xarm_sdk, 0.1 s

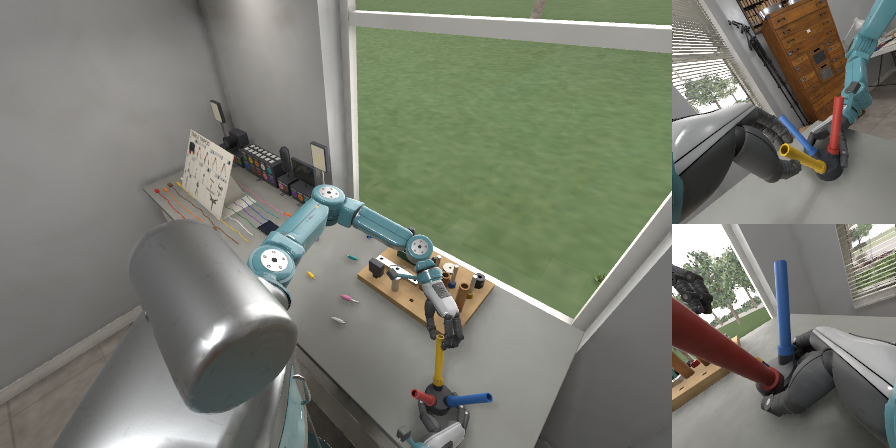R 458 156 17, -3 93 -37, 100 3 0, 60, tips 15 9 124, 24 85 126, 7 84 125. L 456 246 145, 0 -47 -88, -54 74 -39, 27, tips 15 -26 124, 24 -68 125, 7 -68 125. Base. Camera 286 -167 863, -11 75 -65, 99 9 -6
right.set_servo_cartesian([458.3, 156.1, 17.0, 179.6, -68.6, 92.2])
right.set_gripper_position(535)
right.move_thumb(14.6, 9.0, 124.2)
right.move_index(23.7, 85.2, 125.6)
right.move_middle(6.7, 83.7, 125.5)
left.set_servo_cartesian([456.5, 245.7, 144.6, -156.0, -14.5, -150.2])
left.set_gripper_position(241)
left.move_thumb(15.3, -25.9, 124.1)
left.move_index(23.8, -67.9, 125.3)
left.move_middle(6.6, -68.4, 124.8)
base.move(0.0, 0.0, 0.0)

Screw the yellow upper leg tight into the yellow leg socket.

right.set_servo_cartesian([458.4, 156.0, 17.0, 179.7, -68.6, 92.1])
right.set_gripper_position(404)
right.move_thumb(15.7, 28.0, 122.2)
right.move_index(22.8, 76.1, 125.3)
right.move_middle(6.4, 73.7, 124.2)
left.set_servo_cartesian([455.8, 244.9, 144.6, -160.9, -20.7, -133.7])
left.set_gripper_position(239)
left.move_thumb(15.6, -26.0, 124.1)
left.move_middle(6.6, -68.5, 124.8)
